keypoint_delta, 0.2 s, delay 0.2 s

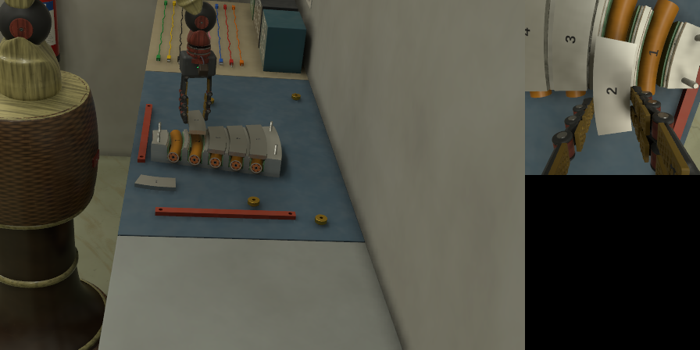R -109 838 1698, -1 100 0, -96 -1 -29, 46. Base. Camera 935, 5 51 86, 100 -10 0

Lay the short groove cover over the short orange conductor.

R500507501489500496511500503 B500500500
